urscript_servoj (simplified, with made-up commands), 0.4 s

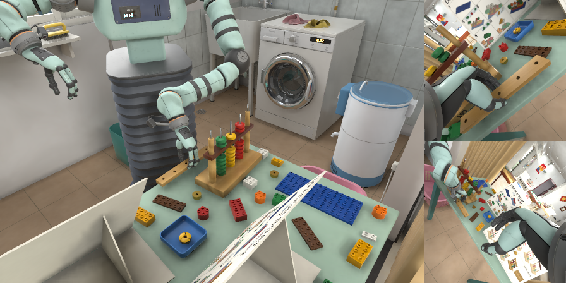R joints 29 80 -24 127 100 -66 22, 400 -246 1038, 1 2 -100, 69 72 2, 42, tips 12 12 105, 20 66 105, 5 67 105. L joints 39 19 -71 88 34 -102 141, 426 42 759, 6 -11 -99, -88 -48 0, 25, tips 13 -20 104, 20 -57 105, 5 -57 105. Torso joints 312. Base. Camera 1147 -76 1320, -80 23 -55, 29 96 -3
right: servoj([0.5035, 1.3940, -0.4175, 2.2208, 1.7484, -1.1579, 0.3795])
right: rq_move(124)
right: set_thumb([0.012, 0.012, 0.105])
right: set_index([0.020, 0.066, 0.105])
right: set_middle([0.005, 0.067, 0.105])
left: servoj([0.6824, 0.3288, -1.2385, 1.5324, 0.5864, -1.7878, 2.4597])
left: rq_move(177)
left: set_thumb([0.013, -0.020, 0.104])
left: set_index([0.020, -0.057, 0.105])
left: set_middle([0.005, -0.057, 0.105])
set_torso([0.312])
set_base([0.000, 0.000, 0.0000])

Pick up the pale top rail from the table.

right: servoj([0.4622, 1.2392, -0.4077, 2.2053, 1.7915, -1.0488, 0.1183])
right: rq_move(147)
right: set_thumb([0.013, 0.015, 0.104])
right: set_index([0.020, 0.064, 0.105])
right: set_middle([0.005, 0.064, 0.105])
left: servoj([0.6749, 0.4895, -1.2342, 1.7697, 0.5587, -1.6685, 2.4446])
left: rq_move(226)
left: set_thumb([0.015, -0.047, 0.094])
left: set_index([0.019, -0.044, 0.101])
left: set_middle([0.004, -0.042, 0.099])
set_base([0.000, 0.000, -0.0001])
